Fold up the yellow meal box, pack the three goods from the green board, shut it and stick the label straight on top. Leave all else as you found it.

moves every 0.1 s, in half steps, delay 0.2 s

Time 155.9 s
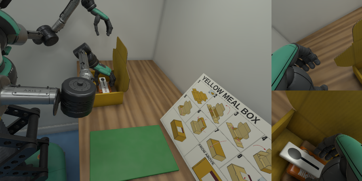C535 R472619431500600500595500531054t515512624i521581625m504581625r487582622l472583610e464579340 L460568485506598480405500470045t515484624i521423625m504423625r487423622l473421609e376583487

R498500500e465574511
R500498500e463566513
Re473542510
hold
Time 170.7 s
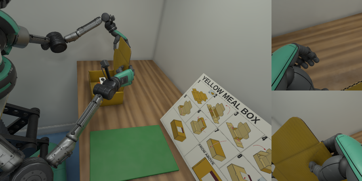C535 R497587421482516597597485520003t521544621i524563625m504560624r488559622l472561610e444614300 L489594487506588453405490469060t515491624i521416625m504415625r487415621l472413609e393588477

R502520504t488519490
hold
L504504502
L506504503
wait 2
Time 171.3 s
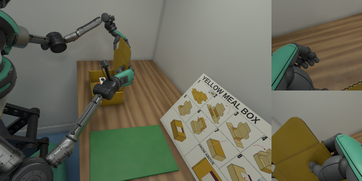C535 R497587421482516597597485520003t520544621i523563625m505560624r488559622l472561610e444614300 L489594487506588453405490469060t515491624i521416625m504415625r487415621l472413609e393588477

hold
Rt487519490 L515508467492500497500
L520512438482498494500
L487510441476496494500
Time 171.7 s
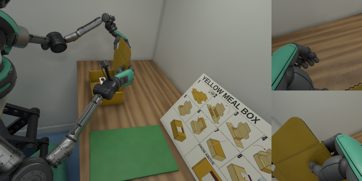C535 R497587421482516597597485520003t520544621i523563625m505560624r488559622l472561610e444614300 L490594485507587451405490469060t515491624i521416625m504415625r487415621l472413609e394588476

L445500461475494492500e437552506
R500520504 L431498461471492489500
L445498449467490489500t500503500
L474502435465488489500
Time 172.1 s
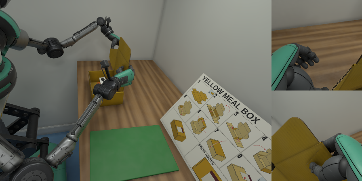C535 R497587421482516597597485520003t518543622i523563625m505560624r488559622l472561610e443613300 L483594474515577437406491466057t514487624i521416625m504415625r487415621l472413609e383599476

R506522503t489519490i497478490 L503506430467488489500t503505500
L528508432469484489500t505505500
L546510442473480489500
R504520502498502502500 L558510461481480492500t505502501
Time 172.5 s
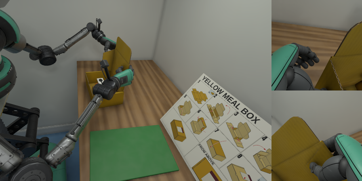C535 R496588421482516597597485521003t519543622i524563625m505560624r488559622l472561610e444613300 L480594462526561425408490461060t512490624i521416625m504415625r487415621l472413609e377608472

L560510480490480495500
L543506494496486498500t504497501
hold
Lt502493500
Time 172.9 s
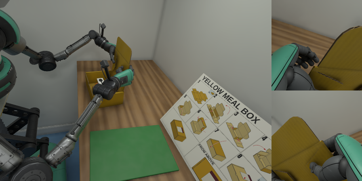C535 R497588421482516597597485520003t518544622i524563625m505560624r488559622l472561610e443613300 L491595454539550423414490450066t516497625i521416625m504415625r487415621l472413609e380614464

Lt502492500
Lt501496500m500501500r500501500
Rt490518491i496476490 L491502515500504502500t500495500i500502500r500506500l500506500
L467498535500508502500t500483499i500508499m500504499
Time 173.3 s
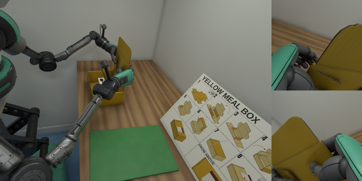C535 R497588421482516597597485520003t518544621i524563625m505560624r488559622l472561610e443614300 L492595454540550423415490449065t516496624i521416625m504415625r487415621l472413609e380614464

L454488558509512507500t501471497i500514499m500508499
R502522502 L459474571521516512500t501469495i500515498m500508498
R504522502496500504500 L484458567527516513500t499507501i500494501m500498501r500497500l500496500
R506522503495500506500 L511446553529514513500t499520502
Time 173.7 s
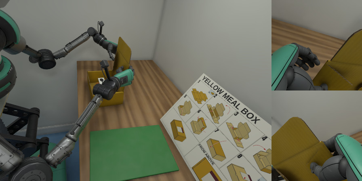C535 R497587421482516597597485520003t517544622i520563625m505560624r488559622l472561610e443614300 L483592464531556424411489455030t516472623i521429624m504423624r487421621l473419609e378609470

R508522505493500507500 L537432538527514511500t499520502m500495501
R510522505493500509500 L556422525522512506500t500506500
R510524505493500509500 L566424504520510504500
R508524505493500509500 L568432478522508504500
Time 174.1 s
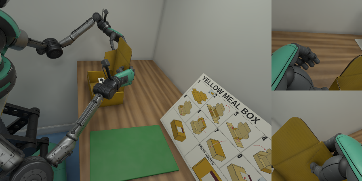C535 R497587422482516597597488520003t517543622i520563625m505560624r488559622l472561610e444613301 L489579473520571433408490463056t515489625i521418626m504418625r487418621l473415609e391592476

L565448450522504502500
R504522502t502524487i500482493 L559468427522502502500
L548482414520500502500
L539482407518500502500
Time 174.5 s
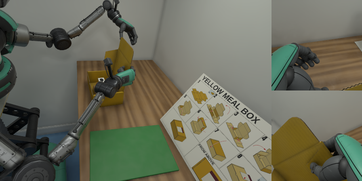C535 R498588422481517597597492521003t517544622i520563625m505560624r488559622l472561610e445613301 L500569466515580442406493466056t515489625i521418626m504418625r487418621l473415609e402580473

Rt498522488 L510482411514500501500
L474486417
L446506437497500508500
Rt497522488r500495498 L437534462492502521500t501503500
